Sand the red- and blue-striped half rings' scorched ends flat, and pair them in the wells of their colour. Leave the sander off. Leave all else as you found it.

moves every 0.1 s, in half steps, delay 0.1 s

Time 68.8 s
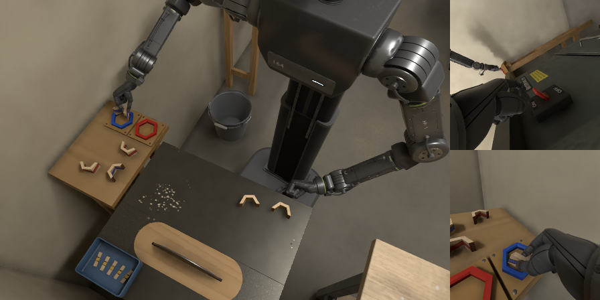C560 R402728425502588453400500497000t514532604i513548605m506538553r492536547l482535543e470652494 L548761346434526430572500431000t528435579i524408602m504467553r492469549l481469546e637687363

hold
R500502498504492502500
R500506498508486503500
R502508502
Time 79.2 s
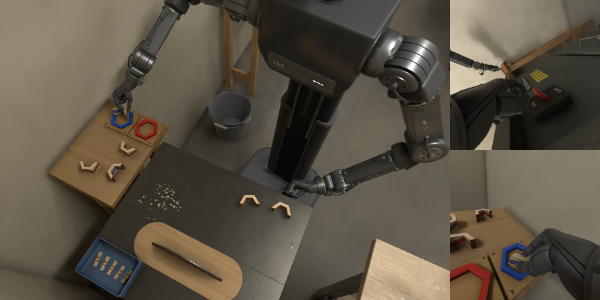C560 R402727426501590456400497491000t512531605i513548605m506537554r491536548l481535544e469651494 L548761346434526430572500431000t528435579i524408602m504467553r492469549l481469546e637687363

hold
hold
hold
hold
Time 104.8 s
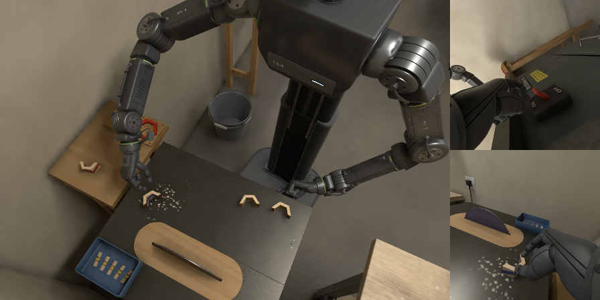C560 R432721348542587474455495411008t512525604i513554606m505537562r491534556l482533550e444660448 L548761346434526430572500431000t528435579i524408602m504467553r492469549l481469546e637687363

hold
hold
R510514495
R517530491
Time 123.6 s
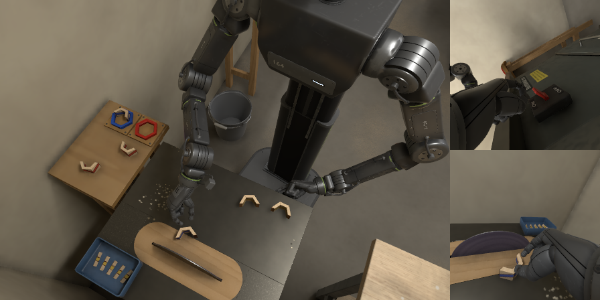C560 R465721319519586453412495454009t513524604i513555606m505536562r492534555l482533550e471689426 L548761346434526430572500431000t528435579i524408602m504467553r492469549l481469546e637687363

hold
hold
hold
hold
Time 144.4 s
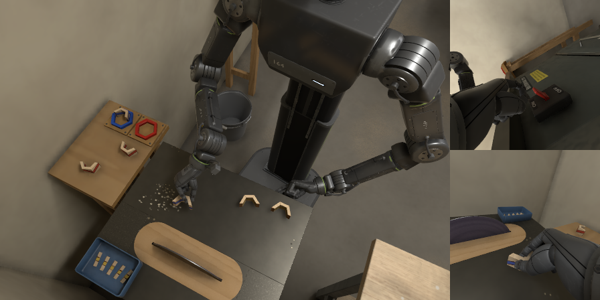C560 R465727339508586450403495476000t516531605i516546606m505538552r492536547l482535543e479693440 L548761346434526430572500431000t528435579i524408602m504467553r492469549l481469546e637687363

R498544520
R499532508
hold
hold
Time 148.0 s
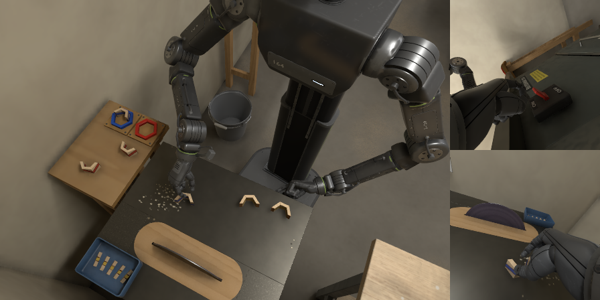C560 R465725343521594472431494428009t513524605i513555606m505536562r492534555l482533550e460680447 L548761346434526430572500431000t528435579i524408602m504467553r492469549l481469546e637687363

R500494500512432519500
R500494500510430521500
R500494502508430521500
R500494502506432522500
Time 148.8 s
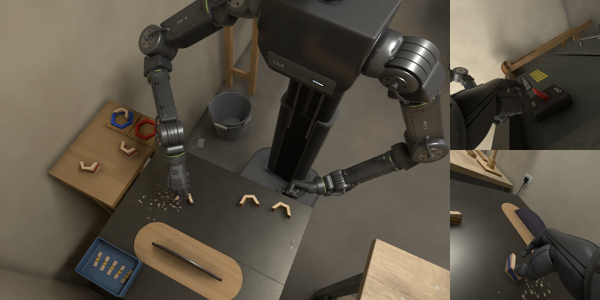C560 R465724343509599495503494400009t513524605i513555606m505536562r492534555l482533550e445664440 L548761346434526430572500431000t528435579i524408602m504467553r492469549l481469546e637687363

R502494504494432523500
R502494504492432523500
R502496504492432521500
R502496504490432521500
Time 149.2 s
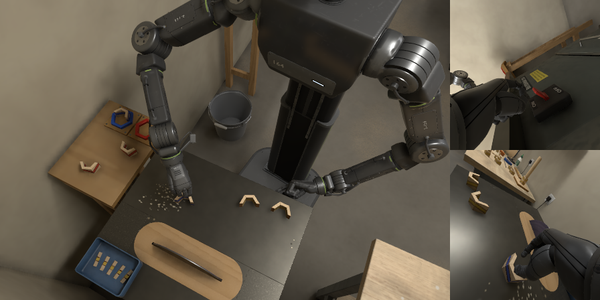C560 R464723344499600493541494409009t513524605i513555606m505536562r492534555l482533550e442658437 L548761346434526430572500431000t528435579i524408602m504467553r492469549l481469546e637687363

R502496504487432519500
R500496504483430517500
R500496506483430515500
R500496506481430513500
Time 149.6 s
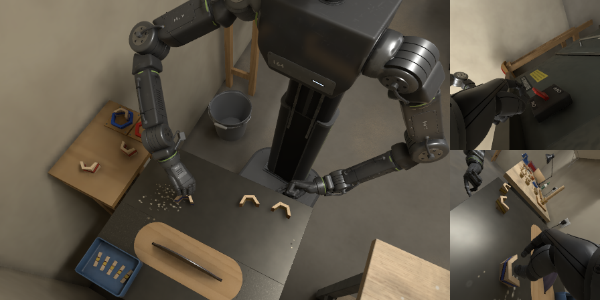C560 R464723344493598484573495432009t513524605i513555606m505536562r492534555l482533550e441657434 L548761346434526430572500431000t528435579i524408602m504467553r492469549l481469546e637687363

R500496506481432512500
R500496506479432512500
R498496506477432510500
R498496506477432508500e504506478
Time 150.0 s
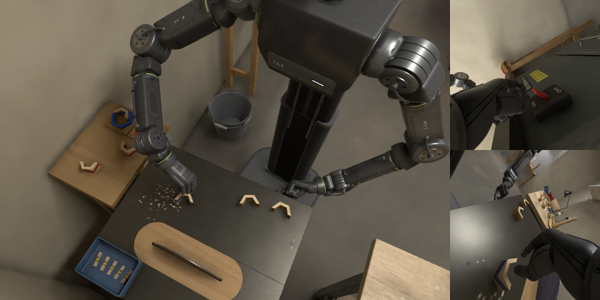C560 R464722344495595471594495465009t513524605i513555606m505536562r492534555l482533550e442658433 L548761346434526430572500431000t528435579i524408602m504467553r492469549l481469546e637687363

R496496504476432504500
R496496504478432502500
R496496504478432500500
R496496504478432498500
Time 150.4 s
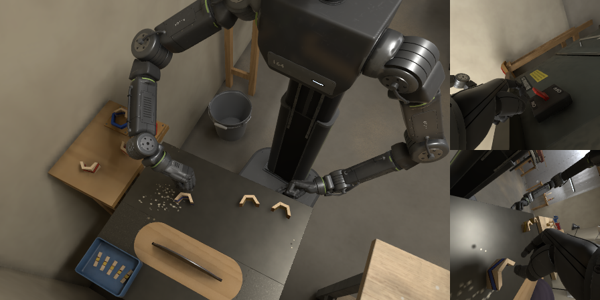C560 R464722345506591459600495504009t513524605i513555606m505536562r492534555l482533550e443659429 L548761346434526430572500431000t528435579i524408602m504467553r492469549l481469546e637687363

R498498502482446497500
R500498502
hold
hold
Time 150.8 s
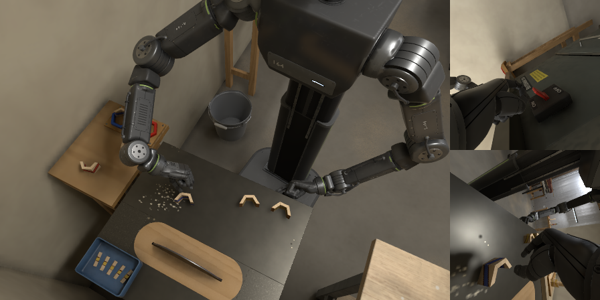C560 R464721345520586454595495532009t513524605i513555606m505536562r492534555l482533550e444661424 L548761346434526430572500431000t528435579i524408602m504467553r492469549l481469546e637687363

hold
hold
hold
hold
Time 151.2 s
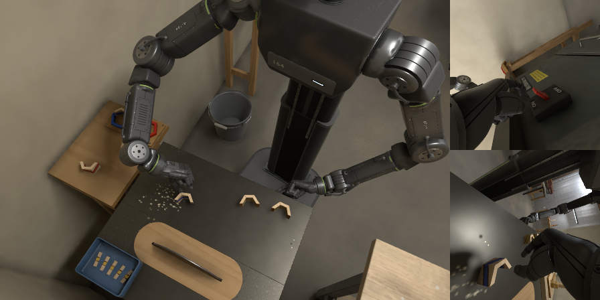C560 R464721345520586454594495533009t513524605i513555606m505536562r492534555l482533550e444661424 L548761346434526430572500431000t528435579i524408602m504467553r492469549l481469546e637687363

R502502500500498500500
R508514493500496500500
R511530485500494500500
R514546479500494500500
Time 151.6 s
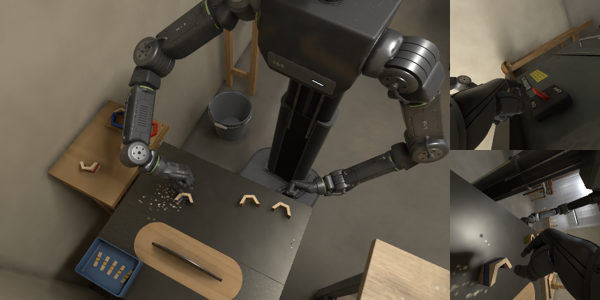C560 R464722344521586454594495534009t513524605i513555606m505536562r492534555l482533550e444661423 L548761346434526430572500431000t528435579i524408602m504467553r492469549l481469546e637687363

R514556479500494500500
R511554485
R508546493
R504530500500498502500
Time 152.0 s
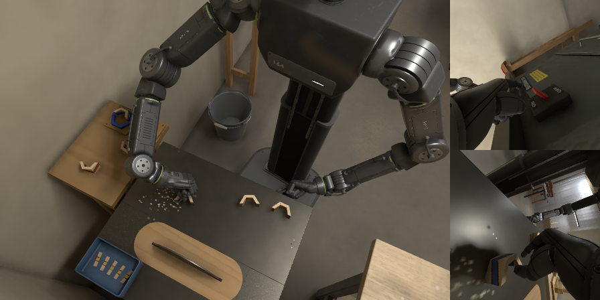C560 R466731341523586455593495537009t513524605i513555606m505536562r492534555l482533550e449665416 L548761346434526430573500431000t528435579i524408602m504467553r492469549l481469546e637687363

hold
hold
hold
hold
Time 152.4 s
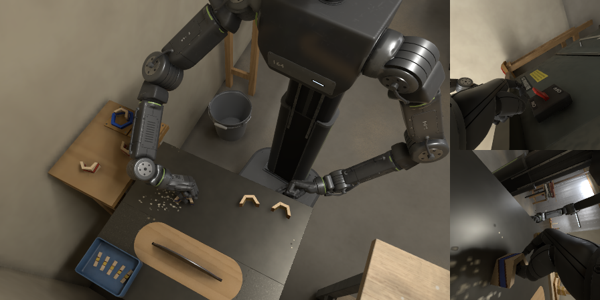C560 R466734341522587455593495537009t513524605i513555606m505536562r492534555l482533550e450667414 L548761346434526430572500431000t528435579i524408602m504467553r492469549l481469546e637687363

hold
hold
hold
hold
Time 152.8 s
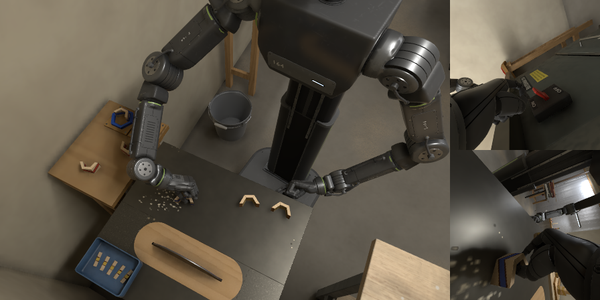C560 R466734341522587455593495537009t513524605i513555606m505536562r492534555l482533550e450667414 L548761346434526430572500431000t528435579i524408602m504467553r492469549l481469546e637687363

hold
Rt500505500i501494500
Rt500506500
Ri501493500
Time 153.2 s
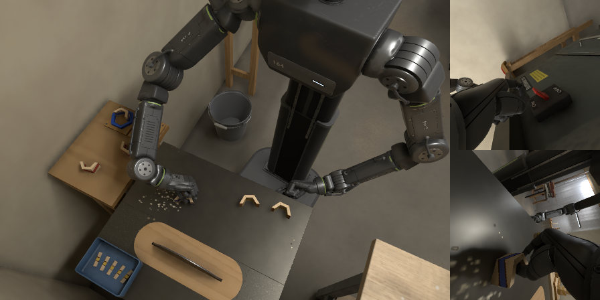C560 R466734341522587455593495537006t513526605i513552606m505536562r492534555l482533550e450667414 L548761346434526430572500431000t528435579i524408602m504467553r492469549l481469546e637687363

Rt500505500i501493500
Rt500505500i501494500
Rt500503499i500496498
Rt501508497i501492496m500500498r500500499l500500499
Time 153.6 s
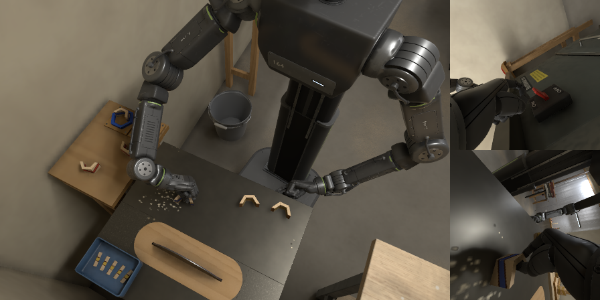C560 R466734341522587455593495537000t513529605i514548607m505536562r492534555l482533550e450667414 L548761346434526430572500431000t528435579i524408602m504467553r492469549l481469546e637687363

Rt501512495i502488494m500500497r500500497l501500498
Rt501513495i502488495
Rm500500497l501500498
Rm500500497r500500498l501500498
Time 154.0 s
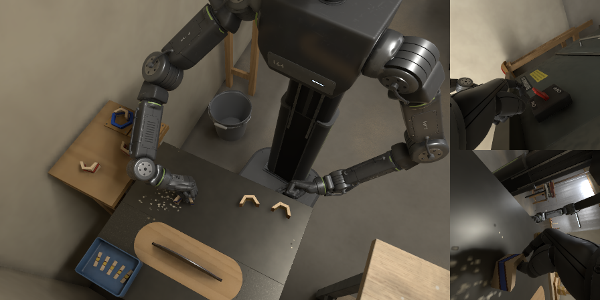C560 R466734341522587455593495537000t513530604i514547605m505537560r492534553l483533548e450667414 L548761346434526430572500431000t528435579i524408602m504467553r492469549l481469546e637687363

Rr500500498
Rt502512496m500500497r500500498l500500498
hold
Rm500500497r500500498l500500498
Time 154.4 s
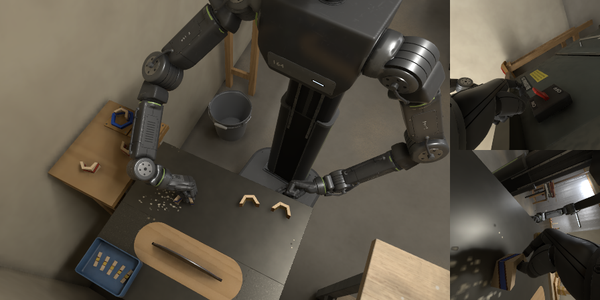C560 R466734341522587455593495537000t513530604i514547605m505537556r492534551l483533546e450667414 L548761346434526430572500431000t528435579i524408602m504467553r492469549l481469546e637687363

hold
hold
R502498500m500501498r500501498l500501499
hold
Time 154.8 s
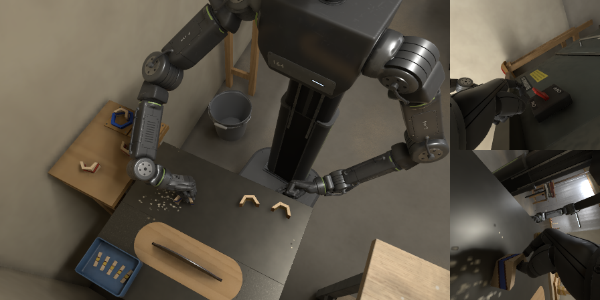C560 R466734341522587455593495537000t513530604i514547605m506537554r492533549l482533545e450667414 L548761346434526430572500431000t528435579i524408602m504467553r492469549l481469546e637687363

hold
hold
R502496502r499501499l500501499
R502476502e489486509
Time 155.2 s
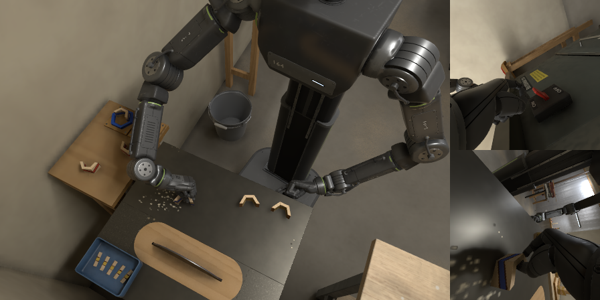C560 R466734340522587455593495537000t513530604i514547605m506538553r492534548l482534544e450667414 L548761346434526430572500431000t528435579i524408602m504467553r492469549l481469546e637687363

R500454504500502500500e477476516
R489432509500512500500
R475422516500524500500
R456436523500540500500
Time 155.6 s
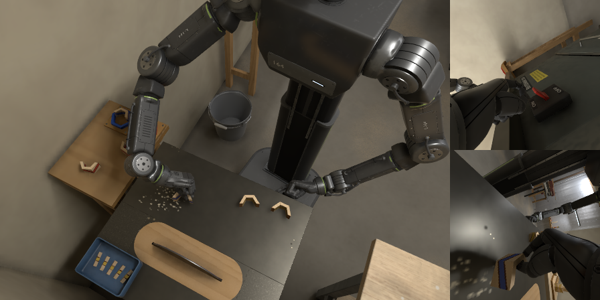C560 R465727341520587455594496534000t513530604i514547605m506538553r491535547l482535543e447664417 L548761346434526430572500431000t528435579i524408602m504467553r492469549l481469546e637687363

R442458531500552498500
R433482535500560498500
R431492535498562498500
R429496536498562500500
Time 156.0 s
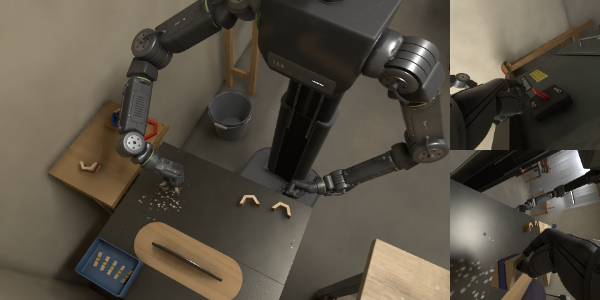C560 R455720345507587451600495506000t513530604i514547605m506538553r491535547l482535543e443659430 L548761346434526430572500431000t528435579i524408602m504467553r492469549l481469546e637687363

R431498535498564500500e490474573
R429498536500564500500
R430498533500564500500
R430498533500564500500
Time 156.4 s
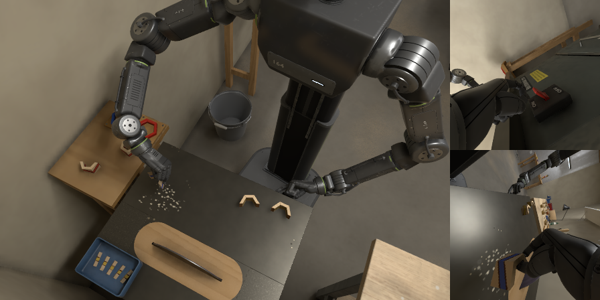C560 R443720351489587451595495470000t513530604i514547605m506538553r491535547l482535543e441656442 L548761346434526430572500431000t528435579i524408602m504467553r492469549l481469546e637687363

R430498533500564500500
R428496534500564500500
R430496531498562502500
R430496531498562502500
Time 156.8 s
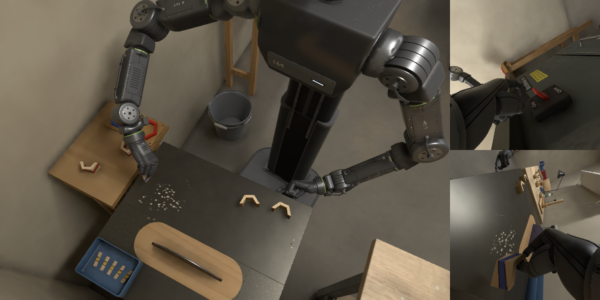C560 R430720357473587459578495438000t513530604i514547605m506538553r491535547l482535543e441652451 L548761346434526430572500431000t528435579i524408602m504467553r492469549l481469546e637687363

R430498531500562502500
R428498532500564500500
R430496531500564500500
R438496535498564500500
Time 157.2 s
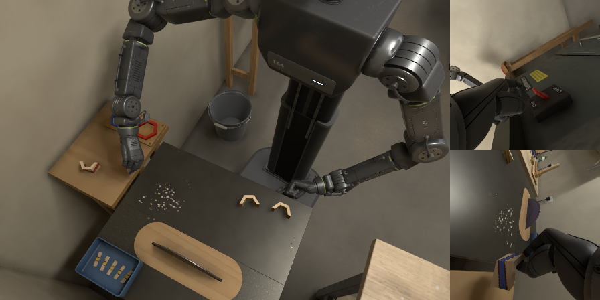C560 R418720362459587471552496414000t513530604i514547605m506538553r491535547l482535543e440647456 L548761346434526430572500431000t528435579i524408602m504467553r492469549l481469546e637687363

R445496538498562500500
R453496546498564500500
R458496551500564500500
R462496559500566502500
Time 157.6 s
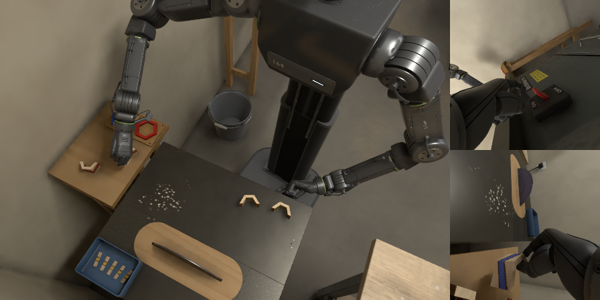C560 R409720369452587487519496402000t513530604i514547605m506538553r491535547l482535543e441647460 L548761346434526430572500431000t528435579i524408602m504467553r492469549l481469546e637687363

R469496563500566502500e517512533
R473496564498566502500
R475496566498566502500
R477496566500566502500
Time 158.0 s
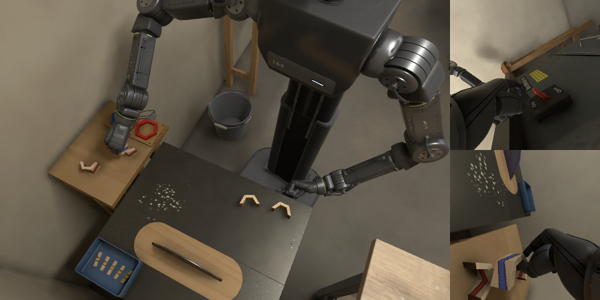C560 R403719380451587505482495402000t513530604i514547605m506538553r491535547l482535543e444649465 L548761346434526430572500431000t528435579i524408602m504467553r492469549l481469546e637687363

R479496566500566502500
R479498566500566502500
R477498566500564500500
R477498566502564500500
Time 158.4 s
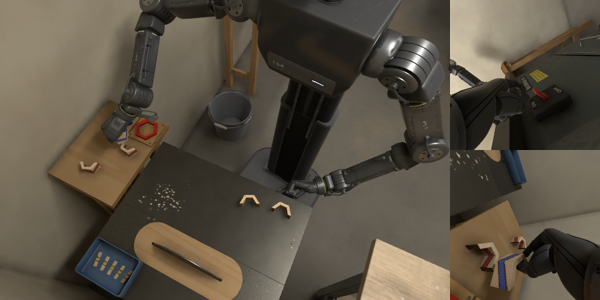C560 R399719391455587522448494415000t513530604i514547605m506538553r491535547l482535543e446650468 L548761346434526430572500431000t528435579i524408602m504467553r492469549l481469546e637687363

R477498568502564500500
R477500568502566500500
R477500568502566500500
R477498568502564500500
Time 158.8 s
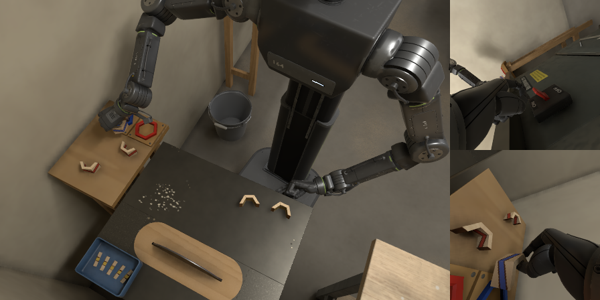C560 R396719403466587536421495439000t513530604i514547605m506538553r491535547l482535543e447651469 L548761346434526430572500431000t528435579i524408602m504467553r492469549l481469546e637687363

R477498568502564500500
R477500568502564500500
R477504564500562498500e488492481
R482512554500550500500e482482477
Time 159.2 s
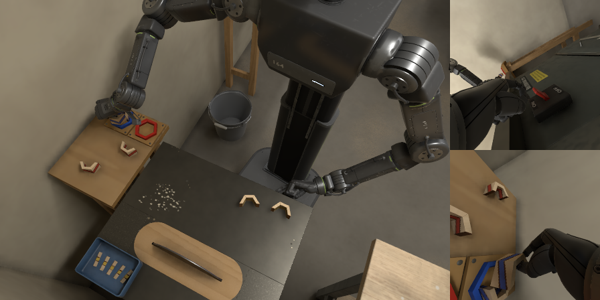C560 R392719414481587546405495471000t513530604i514547605m506538553r491535547l482535543e447653468 L548761346434526430572500431000t528435579i524408602m504467553r492469549l481469546e637687363

R487516539500536500500e480480475
R494514525502522500500e489490485
hold
R502502504
